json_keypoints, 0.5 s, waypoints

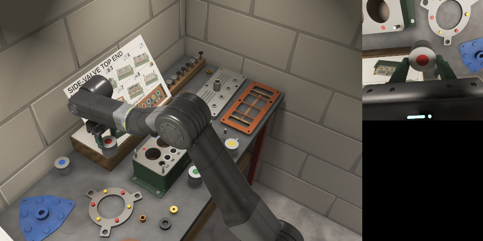R 693 -87 225, 0 0 -100, 6 100 0, 55. Base. Camera 67 485 1149, 35 -60 -71, -86 -51 0
{"arm": {"points": [692.9, -86.6, 345.5, 691.0, -124.4, 225.5, 695.7, -49.3, 225.4]}, "base": [0.0, 0.0, 0.000]}

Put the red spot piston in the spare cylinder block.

{"arm": {"points": [608.7, -160.6, 365.5, 607.0, -192.6, 245.3, 610.8, -127.5, 245.6]}}
